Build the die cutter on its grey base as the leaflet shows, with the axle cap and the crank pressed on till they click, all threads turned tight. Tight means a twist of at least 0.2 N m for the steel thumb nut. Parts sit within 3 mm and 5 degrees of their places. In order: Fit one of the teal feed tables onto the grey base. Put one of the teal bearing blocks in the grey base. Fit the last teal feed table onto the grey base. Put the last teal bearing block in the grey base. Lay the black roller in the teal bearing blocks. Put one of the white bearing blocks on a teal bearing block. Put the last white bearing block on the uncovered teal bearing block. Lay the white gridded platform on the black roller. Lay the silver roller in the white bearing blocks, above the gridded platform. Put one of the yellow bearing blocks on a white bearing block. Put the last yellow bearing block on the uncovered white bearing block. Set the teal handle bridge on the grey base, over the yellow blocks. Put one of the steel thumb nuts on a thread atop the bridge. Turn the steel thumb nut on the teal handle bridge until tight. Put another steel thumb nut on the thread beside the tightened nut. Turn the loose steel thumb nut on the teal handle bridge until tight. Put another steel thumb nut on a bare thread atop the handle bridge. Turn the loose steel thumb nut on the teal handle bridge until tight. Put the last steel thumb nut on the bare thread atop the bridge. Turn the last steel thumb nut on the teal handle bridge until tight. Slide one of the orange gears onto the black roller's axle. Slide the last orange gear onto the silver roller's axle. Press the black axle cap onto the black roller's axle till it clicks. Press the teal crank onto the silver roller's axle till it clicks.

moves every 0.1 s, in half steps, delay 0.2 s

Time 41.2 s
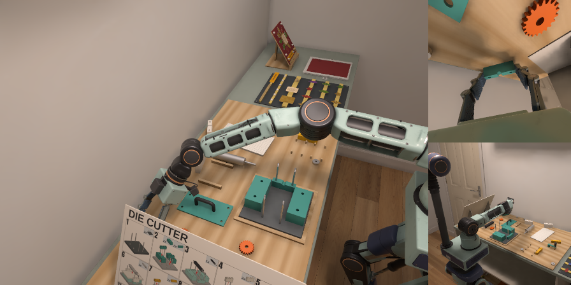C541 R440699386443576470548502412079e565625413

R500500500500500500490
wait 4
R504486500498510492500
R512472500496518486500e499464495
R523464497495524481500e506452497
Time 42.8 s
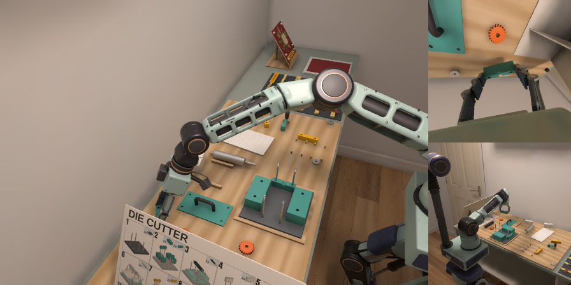C541 R456684386458590488500487401079e568598409

R544470500500534484500
R542470499502534485500
R544472500502534485500e510464478
R545472499504534486500e509466480
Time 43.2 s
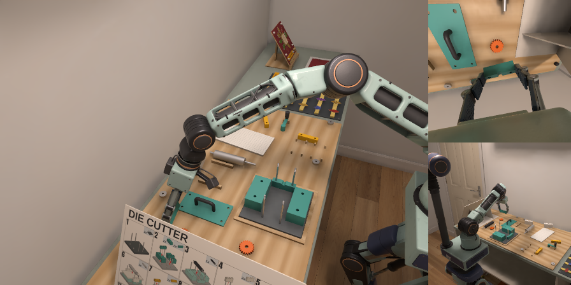C541 R465677386467594498473489405079e571586404

R544472500503536488500e511466477
R544472500504536489500
R544472500506536490500
R546474501506536490500
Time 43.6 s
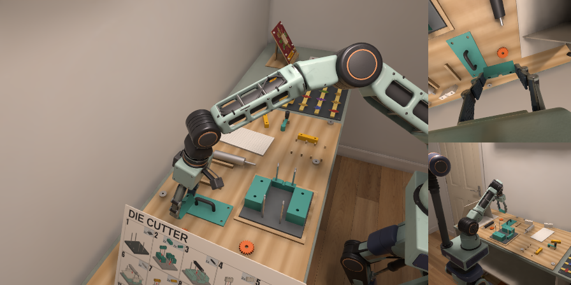C541 R475671386476597508447494415079e574579399

R546476501506534490500
R548478501508536491500
R549482499509536493500
R551484500510536494500
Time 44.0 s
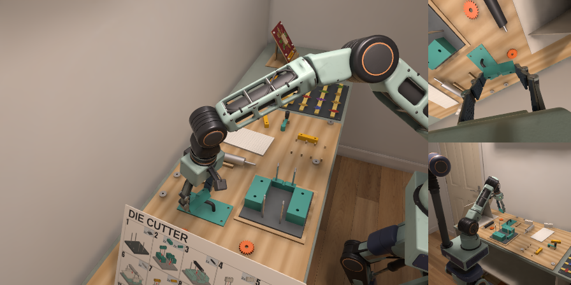C541 R485666387486597518426502433079e577572393

R551486500510534494500
R553488501512536495500
R551492500512536495500e508484482
R553494501514534496500e507486483
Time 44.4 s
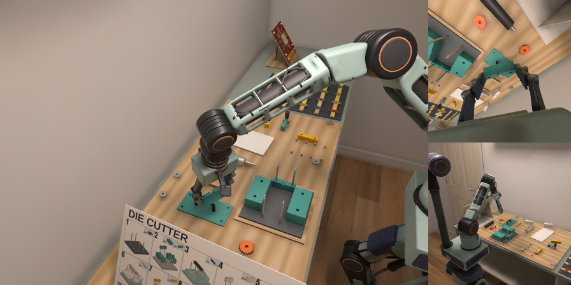C541 R496662386495596528411509455079e580566387

R553498501513534498500
R553498501514534499500
R553498501516534500500
R551498500518534501500
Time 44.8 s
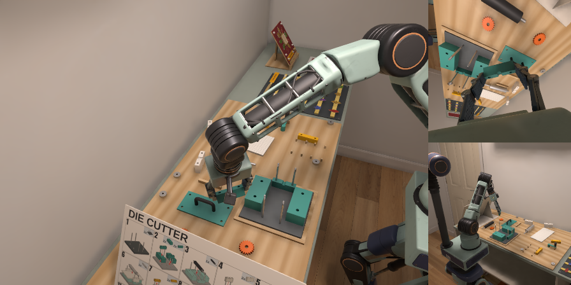C541 R508662387505593537403513481079e582563382

R553500501518534501500
R553500501518534501500
R553498501517532503500
R553498501519530504500
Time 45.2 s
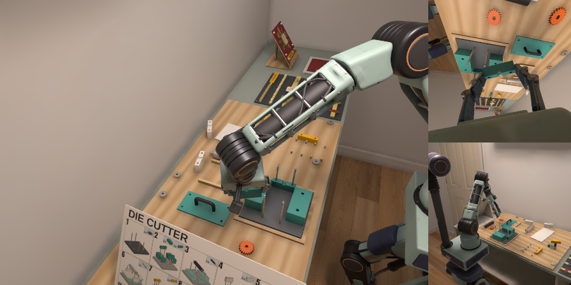C541 R519662387514587547401512509079e584560377

R553500501520530505500
R551500500522530506500
R547502500520528505500
R537512501514522504500
